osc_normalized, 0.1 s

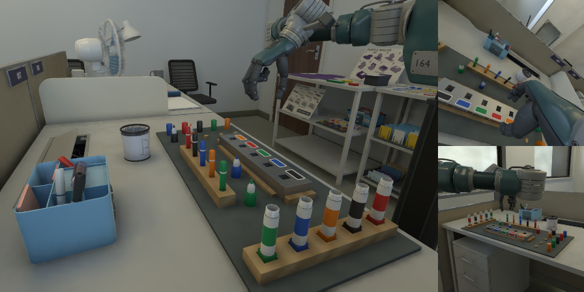R 460 -171 189, 0 1 -100, 99 -16 0, 53, tips 15 12 124, 23 79 126, 6 81 125, -10 40 66, -21 39 60. Base. Camera 840 393 304, -38 -85 -36, -92 40 3

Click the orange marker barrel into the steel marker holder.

[0.032, 0.131, -0.013, 0.002, 0.004, -0.059, 0.20, 0.000, 0.008, 0.000, 0.000, 0.012, 0.000, 0.000, 0.022, 0.000, 0.000, 0.000, 0.000, 0.000, 0.000, 0.000, 0.000, 0.000, 0.000]
